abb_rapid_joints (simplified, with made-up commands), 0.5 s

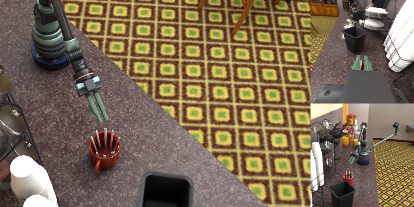R joints 34 3 136 -24 -1, 423 -280 241, 76 -50 -42, -55 -84 1, 11. Camera 789 -839 1446, -17 50 -85, 89 45 9
MoveAbsJ [33.6,3.4,135.6,-24.2,-0.5], v10, fine, tool0;
g_MoveTo 10.6;

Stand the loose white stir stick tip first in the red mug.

MoveAbsJ [33.6,-0.1,135.8,-18.5,-0.4], v50, fine, tool0;
